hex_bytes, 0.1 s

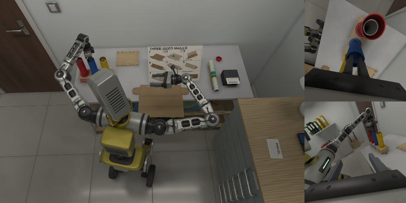R 2 1135 795, -97 21 11, 15 24 96, 80. L -465 1266 1077, -1 100 0, -24 0 97, 14. Base. Camera 1508, 0 87 49, 100 0 0

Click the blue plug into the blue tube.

800800800800800800465800800800800800800E07800800800
